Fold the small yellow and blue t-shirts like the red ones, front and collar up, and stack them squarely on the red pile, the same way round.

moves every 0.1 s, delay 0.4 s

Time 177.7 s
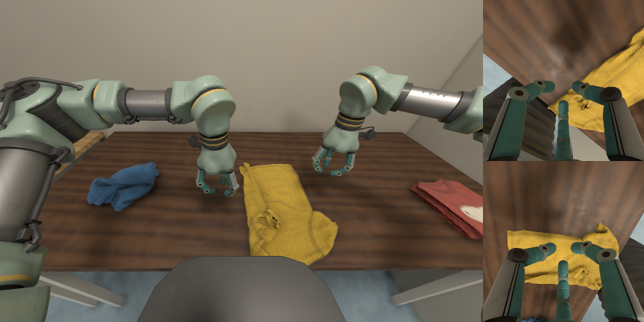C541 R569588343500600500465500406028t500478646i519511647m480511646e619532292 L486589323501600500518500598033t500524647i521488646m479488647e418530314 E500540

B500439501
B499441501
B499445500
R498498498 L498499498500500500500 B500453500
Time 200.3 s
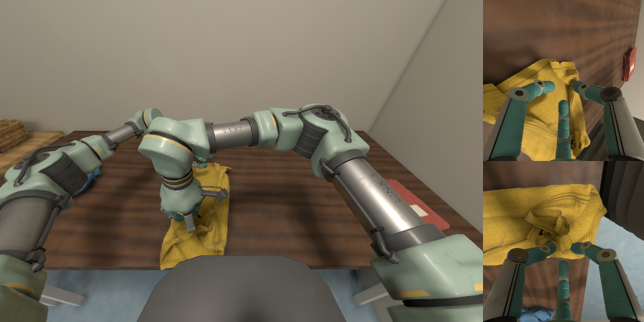C541 R467598307492600500446496416029t500478647i519511647m480511647e542541320 L461606374565576502571438534032t500525647i521488647m479488647e396560308 E500540

R534488515500496499500 L472481487492488514500
R533490514501496499500 L473483487493487513500
R533491513501495498500 L474484487494487512500
R533492513500495498500 L474485487495486512500
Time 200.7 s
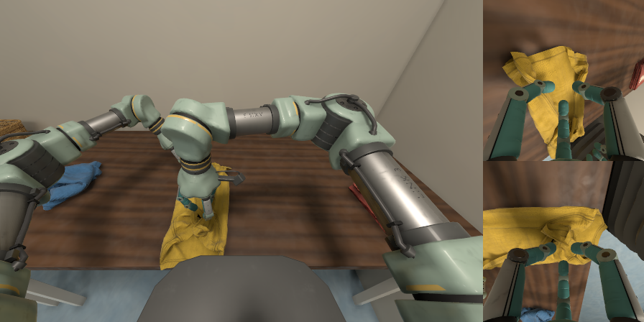C541 R477593312494600500450497413029t500478647i519511647m480511647e552537321 L451599371551586502575455548032t500525647i521488647m479488647e392551305 E500540

R534492514500495498500 L474486487496486512500
R536493514500495498500 L475487488496485512500
R537494513500495498500 L475488487496486512500
R538495514500495498500 L476488487496486513500
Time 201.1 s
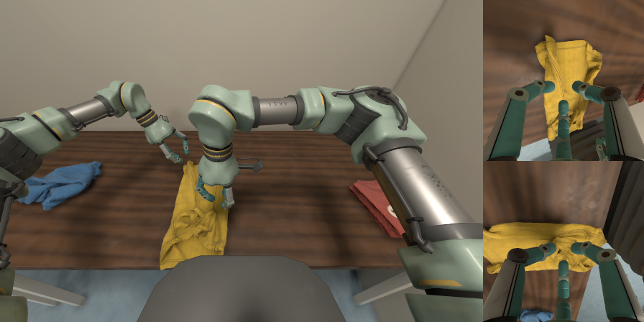C541 R489590317496600500455498411029t500478647i519511647m480511647e563533319 L440594367537593501572470563032t500525647i521488647m479488647e388544301 E500540

R537495513500496498500 L477488487496486512500
R534497512501496498500 L479490488497487511500
R528497509 L483492490497490508500
R521498506500497499500 L488495492498493506500
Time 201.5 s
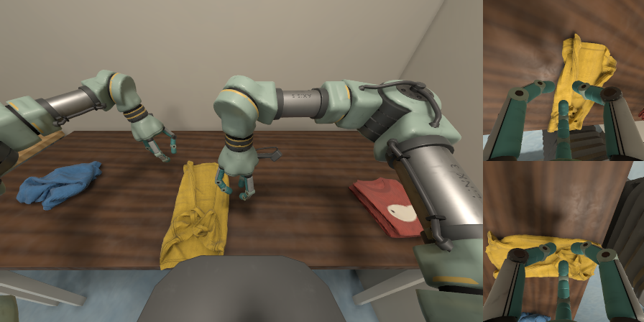C541 R501588323498600500460499408029t500478647i519511647m480511647e574531317 L431590363524597502563483576032t500525647i521488647m479488647e386538298 E500540

R514498504 L493496495499496504500
hold
L500498498500499501500
hold
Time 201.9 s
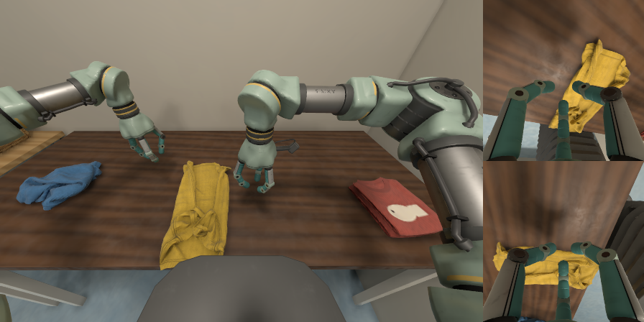C541 R512587327499600500464500407029t500478647i519511647m480511647e582530314 L423588359512599501553493585032t500525647i521488647m479488647e384534296 E500540

hold
L501498499
hold
hold
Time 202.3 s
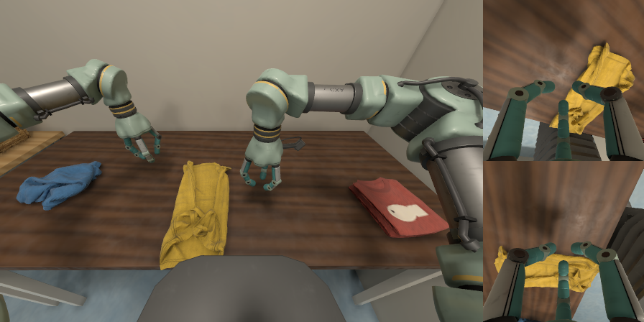C541 R514587328500600500465500406029t500478647i519511647m480511647e583530314 L422587358509600500550495586032t500525647i521488647m479488647e384534295 E500540

hold
L503498499 B500501500
L505498499 B500503500
L506499499 B500505500
L507499498 B500507500
L509499498 B500508499
L511499498 B500509499
L513499499 B500511500
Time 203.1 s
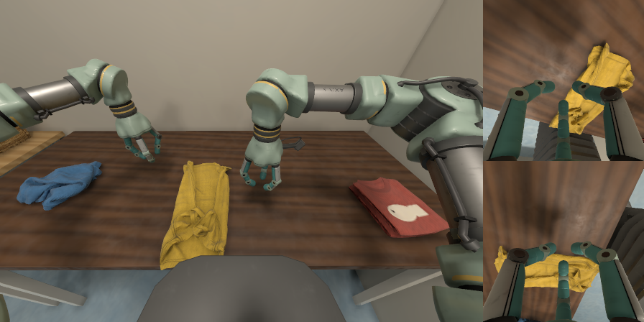C541 R514587328500600500465500406029t500478647i519511647m480511647e582530314 L422587358509600500550495586032t500525647i521488647m479488647e384534296 E500540

L515498499 B500512500
L516499499 B500513499
L517499498 B500514499
L519499498 B500515500
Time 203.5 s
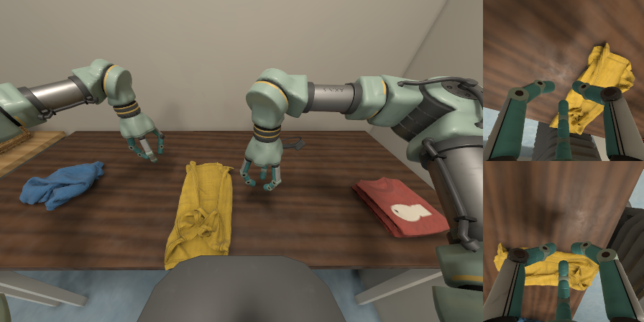C541 R514587328500600500465500406029t500478647i519511647m480511647e582530314 L425587358509600500550495586032t500525647i521488647m479488647e385534297 E500540

L519498498 B500515500
L520498499 B500516499
L521498499 B500517499
L521499499 B500517499
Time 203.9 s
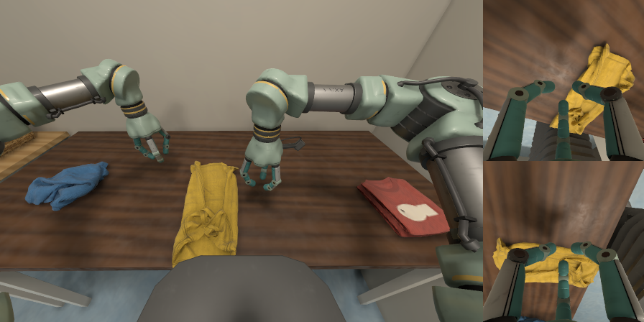C541 R514587328500600500465500406029t500478647i519511647m480511647e582530314 L431587358509600500550495586032t500525647i521488647m479488647e387534299 E500540

L520499498 B500516500
L521499498 B500516500
L521498498 B500516500
L520498499500499500500 B500516499
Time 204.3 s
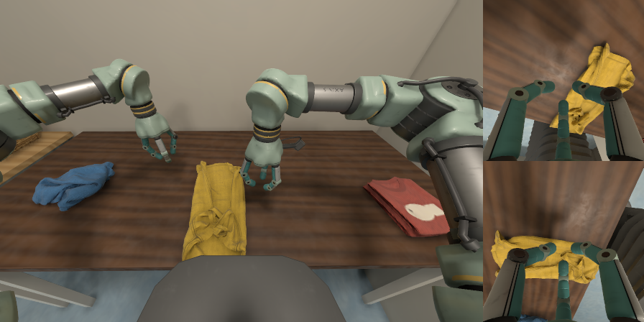C541 R514587328500600500465500406029t500478647i519511647m480511647e582530314 L437587358509600500550495586032t500525647i521488647m479488647e390533301 E500540

L519498499 B500516499
L518499499 B500515499
L517499499 B500514500
L517499498 B500513500
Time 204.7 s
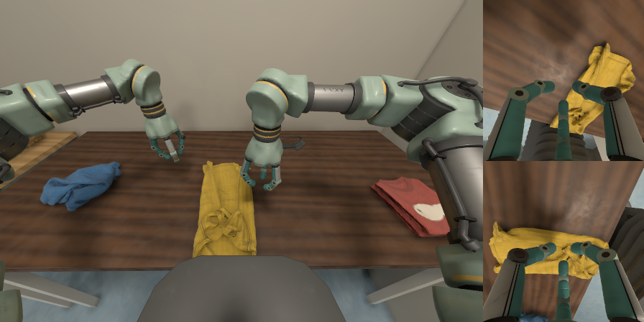C541 R514587328500600500465500406029t500478647i519511647m480511647e582530314 L444587358509600500550495586032t500525647i521488647m479488647e394533304 E500540

L516498498 B500512500
L514498498 B500510499
L512498499 B500509499
L511499499 B500507500
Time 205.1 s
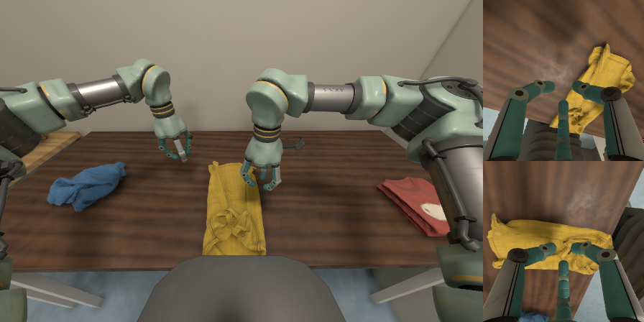C541 R514587328500600500465500406029t500478647i519511647m480511647e582530314 L450587358509600500550495587032t500525647i521488647m479488647e398533306 E500540

L509499499 B500506500
L507499499 B500504500
L505498499 B500503500
hold
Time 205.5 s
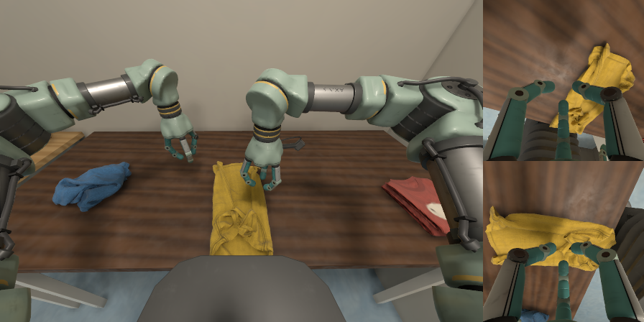C541 R514587328500600500465500406029t500478647i519511647m480511647e583530314 L455587358509600500550495587032t500525647i521488647m479488647e400533307 E500540

hold
hold
R501501505500499501500t500493500i506503500m494503500 L503501501500498500500t500504500i504498500m496498500
R502504512501498501500 L506503504500496500500
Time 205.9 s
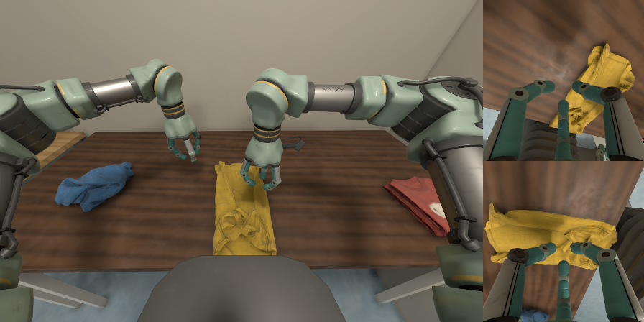C541 R514587328500600500465500406029t500478647i519511647m480511647e583530314 L457587358509600500550495587032t500525647i521488647m479488647e402533308 E500540

R502507521501496502500 L509507508500493499500i504498500
R503509528502495502500 L512509511500491499500m498499500
R503511533502494502500 L514512513500489499500t500501500
R504512536502493503500 L516512515500488499500
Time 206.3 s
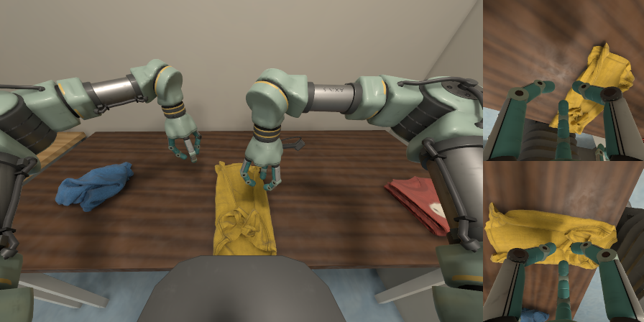C541 R514587329499600500466499406035t500475647i521513647m478513647e583530314 L457588358509600500549495587036t500527647i522487647m478487647e402533309 E500540

R504513537502493503500 L516512515500488499500
R504514538502493503500 L516513515500488498500
R503513538503493503500 L516512515500487498500
R503513538502492503500 L516513515500487499500
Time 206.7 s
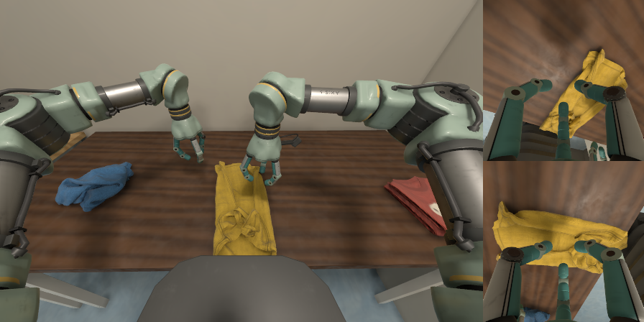C541 R515591339497600501472500404042t500471647i525514647m475514647e583533315 L461591362510599501539495592042t500529647i525485647m475486647e407536312 E500540

R503513539503492503500 L516512516500487499500
R504513538502493503500 L516513516500487499500
R504513538503493503500 L516513515500487498500
R504513538503493503500 L516513514500488499500
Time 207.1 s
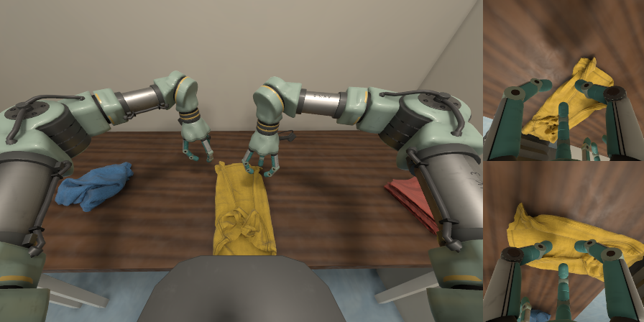C541 R516596352493600503480501402042t500471647i525514647m475514647e581537316 L467596368512599502524495597042t500529647i525485647m475486647e413540315 E500540

R503512534502494503500 L514511513501489499500
R503510529502495502500 L513509512501490499500
R502507522502496502500 L509507509501492499500
R501505515502497501500 L507505505500495499500
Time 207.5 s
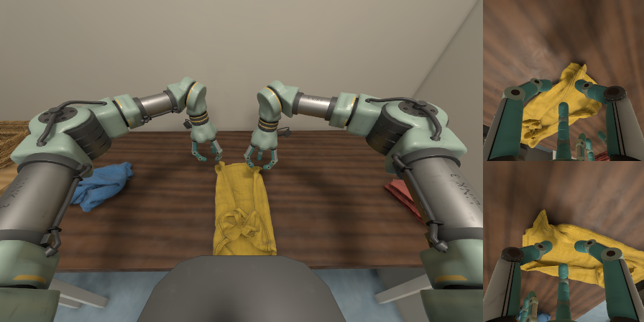C541 R517600364490599504488502401042t500471647i525514647m475514647e578540318 L472600373513599503511496599042t500529647i525485647m475486647e418543317 E500540

R501502508501498501500
L502499500500499500500
hold
hold
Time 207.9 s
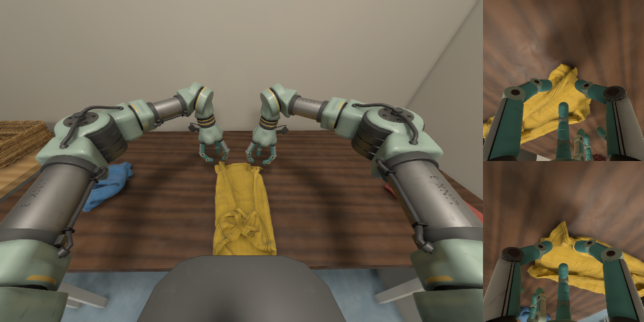C541 R518605376487599505495504400042t500471647i525514647m475514647e572545320 L476605378514599505498495600042t500529647i525485647m475486647e425547320 E500540

hold
hold
hold
R499498498
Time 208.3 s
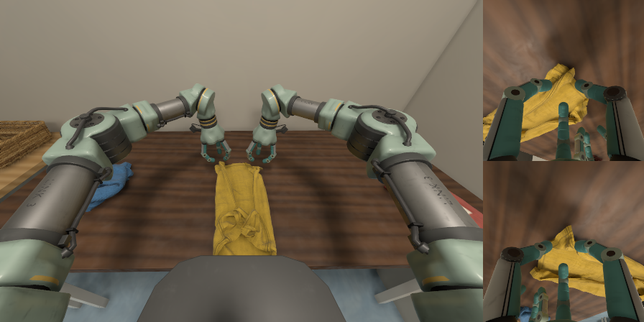C541 R518605378486599505497505400042t500471647i525514647m475514647e571545320 L477605379514599505496495600042t500529647i525485647m475486647e426547320 E500540

L499499498
hold
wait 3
R499502499 L500502499
R499506499500501499500 L500505500500500501500
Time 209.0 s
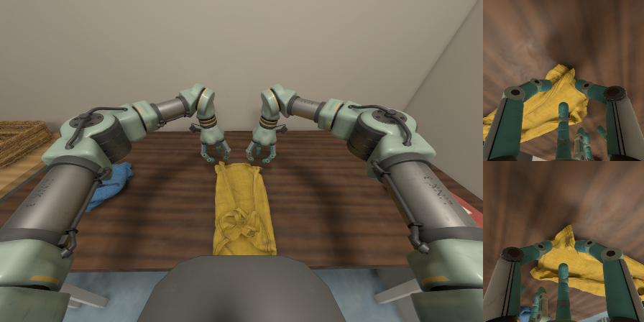C541 R517605378486599505496505400042t500471647i525514647m475514647e571545320 L477605379514599505496495600042t500529647i525485647m475486647e425547320 E500540

R498511500499501498500 L500510500
R499514501499501498500 L501514500499500502500
R498517501499501498500 L501517500499500502500
R498518501499501498500 L501518501499500503500
R498519501499501497500 L501519501499500503500
R498519501499501497500 L501519501499500503500
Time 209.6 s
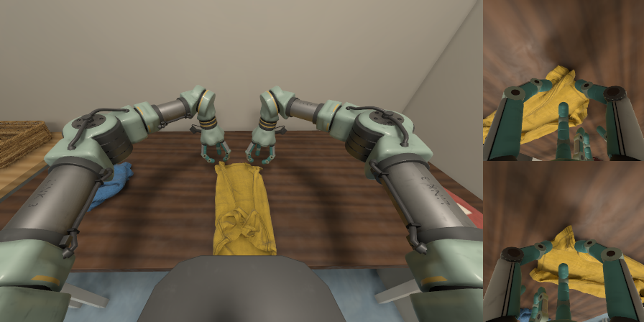C541 R517608378487599505496504400042t500471647i525514647m475514647e569547321 L477607379513599505496495600042t500529647i525485647m475486647e426549320 E500540

R498518501499501497500 L501518501499500502500
R498515501499501498500 L501515501499500502500
R499511500499501499500 L501511500
R499507499499501499500 L500507499
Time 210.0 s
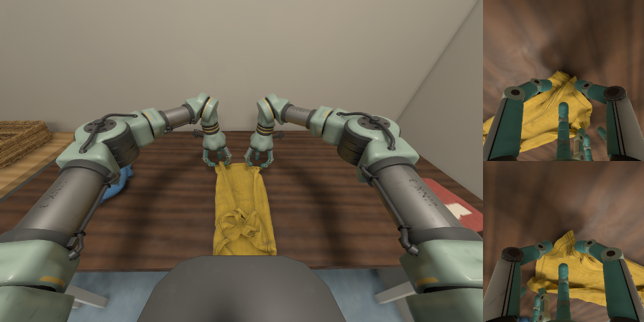C541 R516614379490599503495503400042t500471647i525514647m475514647e566550321 L477614380510599503496497600042t500529647i525485647m475486647e430552321 E500540

R500503499 L499503499500500501500
hold
hold
hold
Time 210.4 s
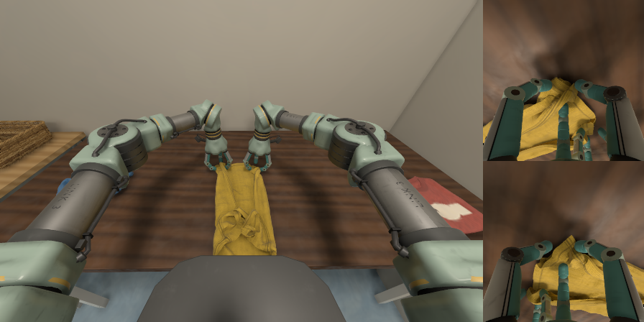C541 R516620380492600502493501400042t500471647i525514647m475514647e562553322 L477620381508600502496498600042t500529647i525485647m475486647e432555321 E500540

R500501498t500505500i496498500m503498500 L501499498t500495500i497502500m504502500
R499501497m504498500 Li496502500m505502500
Rt500505500i495498500m504498500 L502499497t500495500i496502500m505502500
R499501497t500505500i495498500m504498500 Lt500495500i496502500m505503500
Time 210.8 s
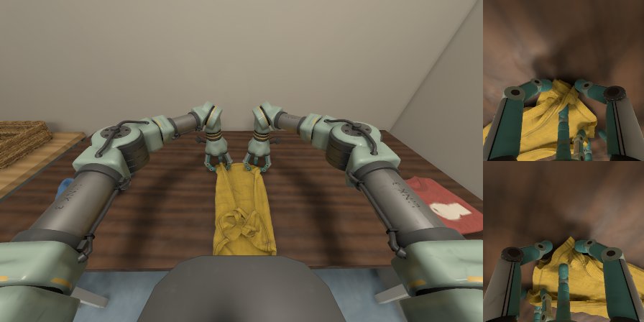C541 R516620380493600501493501400042t500471647i525514647m475515646e562553322 L477621381507600502496499600042t500529647i525485646m475486647e433555322 E500540

Rt500505500i496498500m504498500 L501499497t500495500i496502500m505503500
R500501497t500505500i496497500 L501499497t500495500i496503500m505503500
R500501497t500505500i496497500m504498501 L501500497t500495500i496503500m505503500
R500501497t500505500i495497500 L501500497t500495500i496503500m505503500
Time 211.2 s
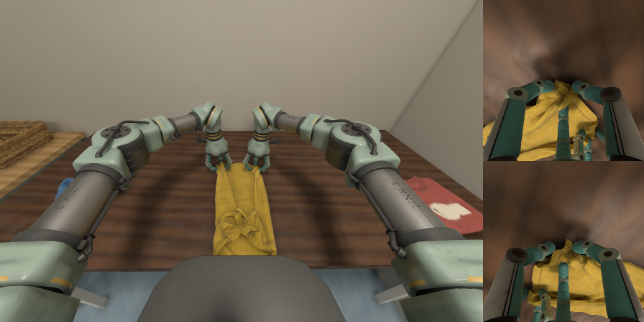C541 R515620380493600501493501400032t500478647i520512647m478513646e562553322 L478620381507600502496499600031t500523647i521488647m479488647e433555322 E500540

R500501497t500505500i495498500m504498500 L501500497t500495500i495502500m505503500
R500501497t500505500i495497500m505498500 L501500497t500494500i495502500m506503500
R500501497t500505500i495497500m505498500 L501500497t500494500i495503500m506503500
R500501497t500505500i495497500m505498500 L501500498t500494499i495503499m507503499
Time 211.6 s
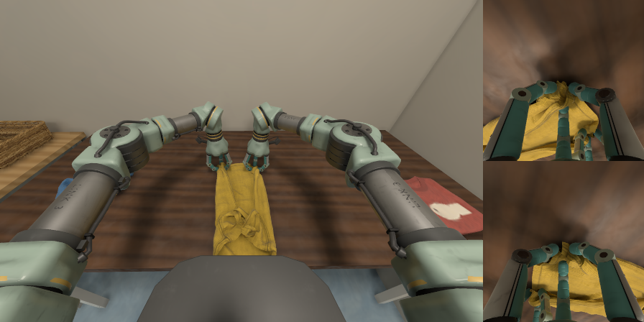C541 R515620379492600501493501400021t500484647i516509647m481510647e562553322 L478620380507600502496498600020t500517647i517491647m484491647e432555322 E500540

R500501497t500506500i494497499m500501500 L501501498t500493499i494504499m507503499
Rt500506500i494497499 L501501497t500493499i494504499m503501498
R500501497t500506500i493497499 L501501497t500498499i494504499
Rt500507499i493496499 L501501497i493504498
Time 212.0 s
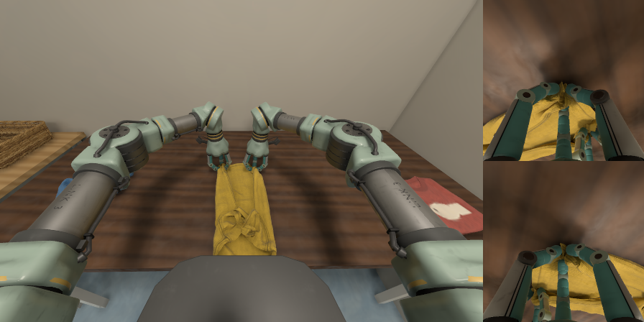C541 R514620379492600501493501400011t500490647i511506648m484508647e562553322 L478620380507600502496498600011t500512648i513492647m488494648e432555322 E500540

R499501496t500509495i489493493m509496496 L501501497t500490495i490506494m510506495
R499502496t500522486i474484480m525487486 L501501496t500478487i476514482m525514483
Rt500532476i463478464m535481473 Lt500468479i465520468m536520469
Rt500534473i460476459m534481470 L501500497t500466475i463522463m538522464
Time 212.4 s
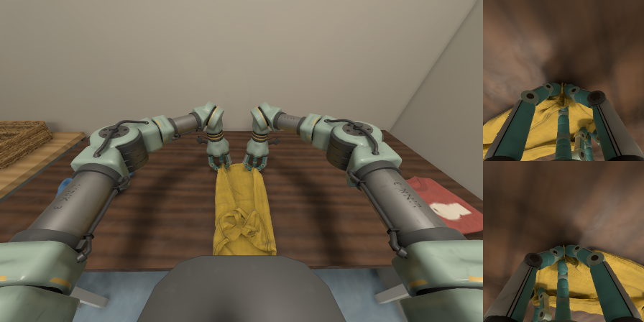C541 R514620378493600502493501400008t500493649i509506649m483508647e562553322 L479620379507600502496498600008t500511648i510494648m488493647e432555322 E500540

Rt500533474
R500501498i462475460
hold
hold
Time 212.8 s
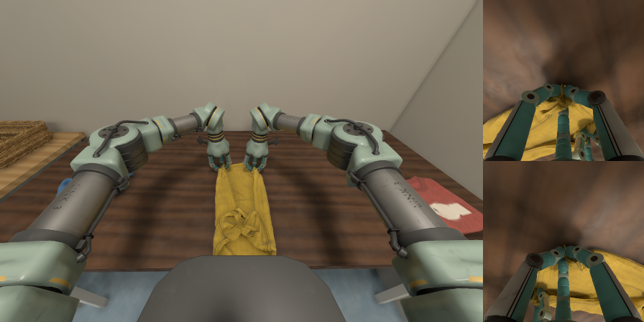C541 R514620378493600502493501400003t500495647i507507648m488507645e562553322 L479620379507600502496498600004t500508647i509494647m490494646e432555322 E500540

hold
R500497498501500501500 L500496498501500499500
R501492497502500501500 L500492497
R501486496503500502500 L500486496502500498500
R501480495504500502500 L500481494503500498500
R501476493504500502500 L501477492505500498500
R502475490505500502500t500531476 L501476490506500498500
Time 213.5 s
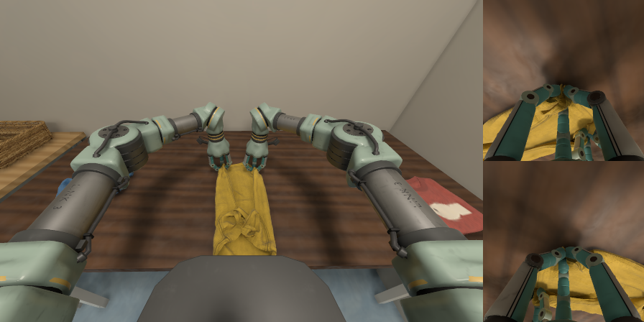C541 R514620378492600502493501400001t500497646i506506648m488507644e564553322 L479620379507600502496498600004t500508647i509494647m490494646e431554321 E500540

R502476487507500502500 L501476487507500497500
R502478484508500502500 L501479484508499498500
R502480482508500502500 L502480481508499498500
R502481480507501502500 L503481479507500498500
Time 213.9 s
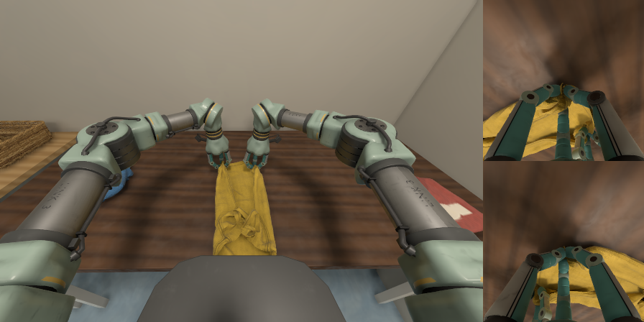C541 R514614376490599506493506400001t500497646i506506648m488507644e569549321 L479614377509599507496494600004t500508647i509494647m490494646e426551320 E500540

R503483479507501502500 L502483479507500498500
R502484479506500502500 L502484479506500499500
R502485481506500501500 L502486480505500499500
R502487482504500501500 L502487482504500499500
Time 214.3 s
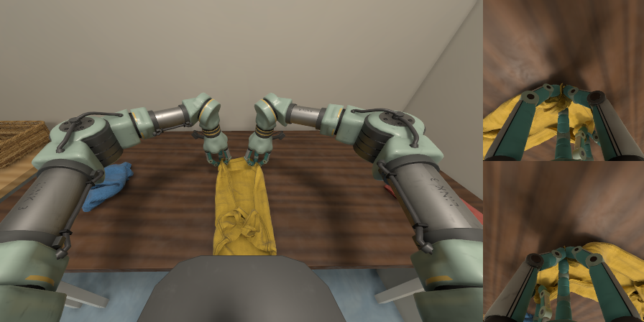C541 R514607372488598515493515401001t500497646i506506648m488507644e578545318 L480607372512598516495485599004t500508647i509494647m490494646e417547318 E500540

R502490486503500501500 L501490486503500499500
R501493490502500500500 L501492490
L501495494502500500500
R500497497501500500500
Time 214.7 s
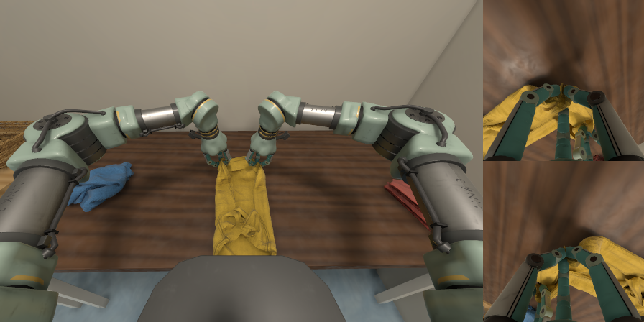C541 R515602365486596523492522403001t500497646i506506648m488507644e585542316 L481602366513596523495478597004t500508647i509494647m490494646e412545316 E500540

hold
hold
hold
hold
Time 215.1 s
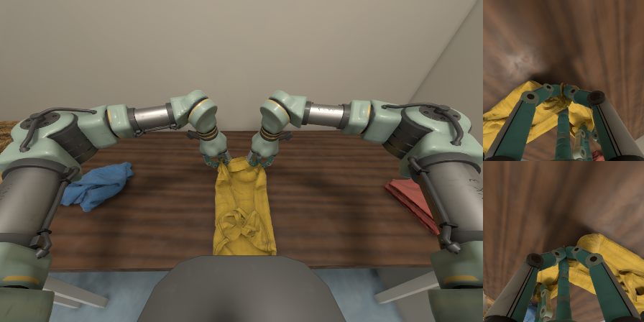C541 R515600363486596525492524403001t500497646i506506648m488507644e586541315 L481600363514596526495475597004t500508647i509494647m490494646e411544315 E500540

hold
B498500500
B489500500
B477499500
B464498500
L500495494 B454498500
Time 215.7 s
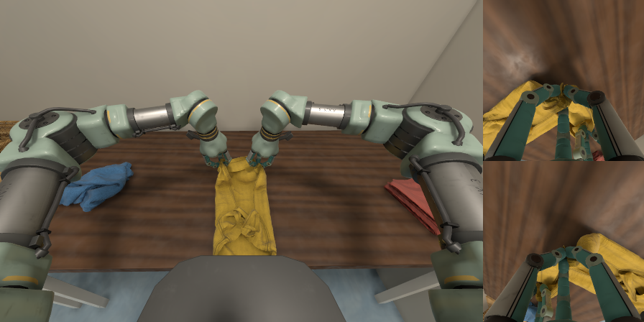C541 R515599362486596526491525403001t500497646i506506648m488507644e587541315 L481600363514596526495475597004t500508647i509494647m490494646e411544315 E500540

B445498500
B439497499
B436497499
B436497500
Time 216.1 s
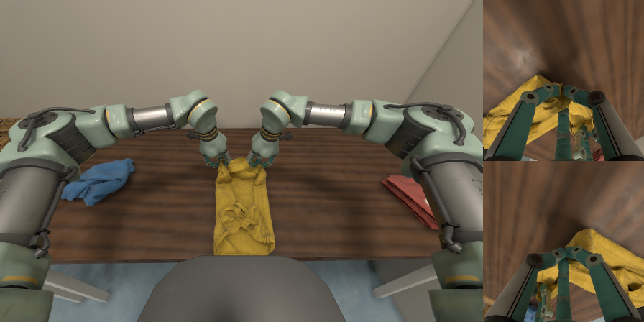C541 R515600361486596525491524403001t500497646i506506648m488507644e587540310 L481600361514596526495475597004t500508647i509494647m490494646e410544310 E500540

B439497500
B445497500
B452498500
B462498500
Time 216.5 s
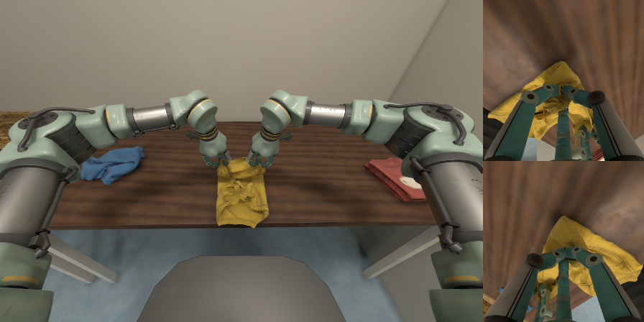C541 R515599362486596526491525403001t500497646i506506648m488507644e587541312 L481599363514596526495474597004t500508647i509494647m490494646e411544311 E500540

B474499500
R500500501 B487499500
hold
hold
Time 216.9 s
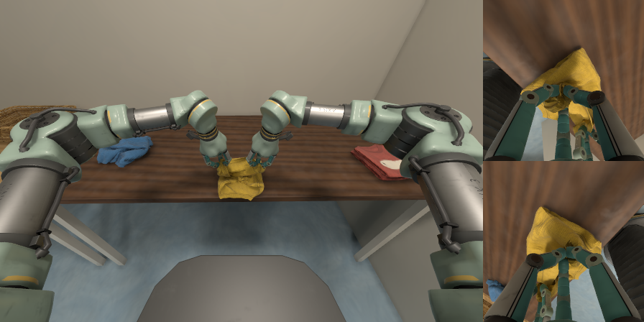C540 R515599363486596526491525404001t500497646i506506648m488507644e586541317 L481599364514596526495474596004t500508647i509494647m490494646e411544316 E500540

hold
hold
hold
hold
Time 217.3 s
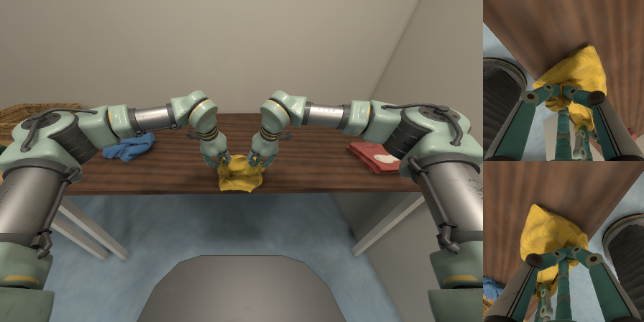C540 R515600363486596526491525403001t500497646i506506648m488507644e586541317 L481600364514596526495474597004t500508647i509494647m490494646e411545316 E500540

hold
hold
hold
hold
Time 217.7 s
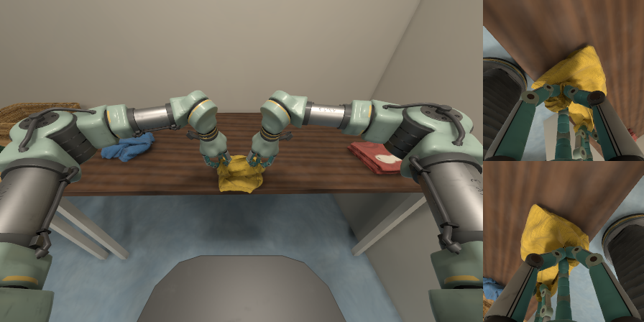C541 R515599362486596526492525403001t500497646i506506648m488507644e587541315 L481599363514596526495474597004t500508647i509494647m490494646e411544315 E500540

hold
hold
hold
hold
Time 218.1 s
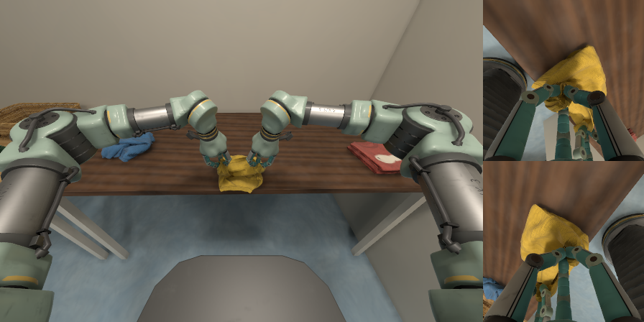C541 R516600362486596526491525403001t500497646i506506648m488507644e587541315 L481600363514596526495475597004t500508647i509494647m490494646e411544315 E500540

Re498503501 L500498499e502503501
R500498499e498504500 Le502504500
Re498506500 Le502505500
Re497507499 Le503506500
R500497499e497507499 Le503507500
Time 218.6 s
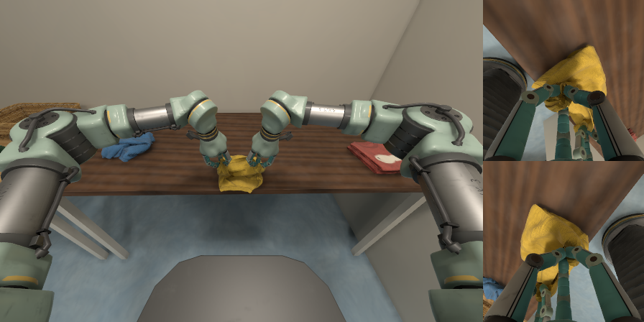C541 R515599362486596526491525403001t500497646i506506648m488507644e587541315 L481599363514596526495475597004t500508647i509494647m490494646e411544315 E500540

Re497508499 L500498499e503509499
Re497509498 Le503509499
Re496510498 Le504510499
Re496511498 Le504511499
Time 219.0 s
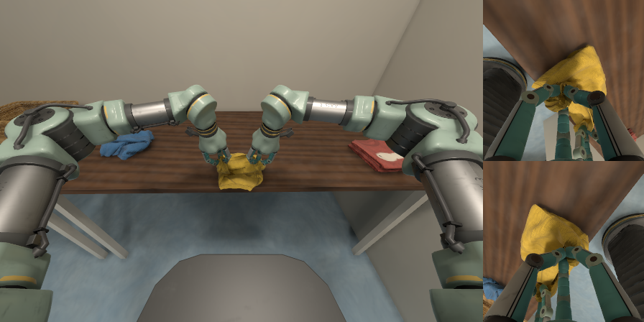C541 R516595362486596526491525403001t500497646i506506648m488507644e586538315 L481595363514596526495475597004t500508647i509494647m490494646e411541315 E500540

Re496511498 Le505510498
Re496511497 Le505510498
Re495512497 Le505511498
Re495512497 Le505512498
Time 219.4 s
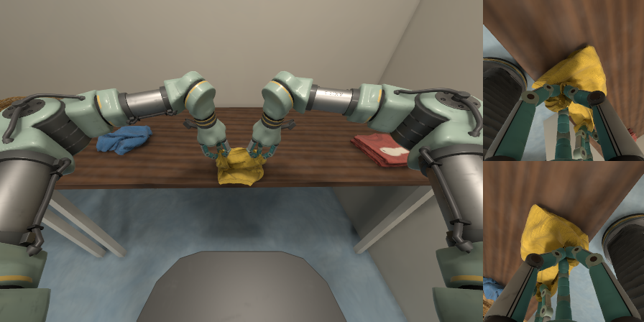C541 R516587362486596526491525403001t500497646i506506648m488507644e586533314 L481587363514596526495474597004t500508647i509494647m490494646e411537314 E500540

Re495512497 Le506511498
Re495512497 Le506511497
Re494512497 Le506511497
Re494512497 Le507512497
